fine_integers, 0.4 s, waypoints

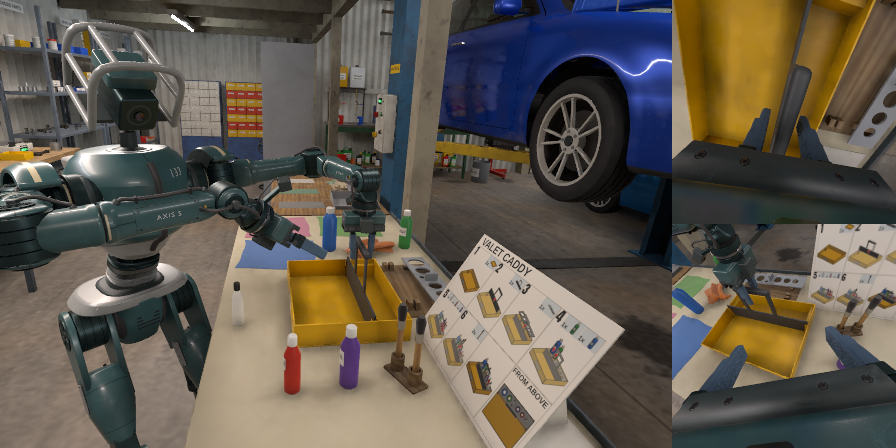R 469 149 271, 18 80 -58, 98 -22 0, 110. L 433 414 158, -1 0 -100, 66 75 -1, 38. Base. Camera 1032 -444 588, -60 74 -31, 77 64 4
46907,14857,27058,-18518,-14887,-9575,11000,43261,41444,15816,-10980,-29379,102,3793,0,0,0

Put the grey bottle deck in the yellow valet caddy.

46937,14875,26982,-18524,-14892,-9570,11000,43476,41837,20190,-11330,-29118,58,3793,0,-7,1
